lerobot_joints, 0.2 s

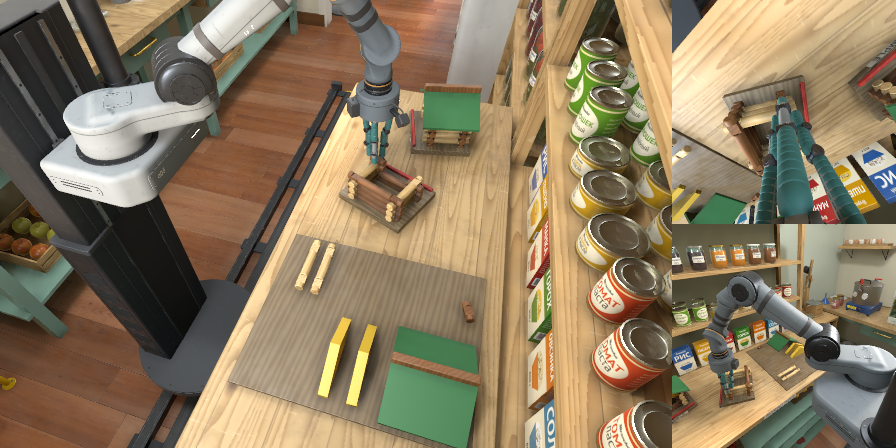R joints -39 2 49 98 -8 35 -160, 507 346 93, 3 3 -100, -11 99 3, 23. Torso joints 844. Base. Camera 668 -496 814, -20 61 -76, 95 30 -1
{"j1.pos": -39.0, "j2.pos": 2.2, "j3.pos": 48.7, "j4.pos": 98.5, "j5.pos": -7.9, "j6.pos": 35.2, "j7.pos": -159.7, "grip.pos": 18, "t1.pos": 843.9, "forward.pos": 0.0, "left.pos": 0.0, "turn_left.pos": 0.0}

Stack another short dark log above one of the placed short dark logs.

{"j1.pos": -39.0, "j2.pos": 2.2, "j3.pos": 48.8, "j4.pos": 98.5, "j5.pos": -7.9, "j6.pos": 35.1, "j7.pos": -159.7, "grip.pos": 12, "t1.pos": 843.8, "forward.pos": 0.0, "left.pos": 0.0, "turn_left.pos": 0.0}
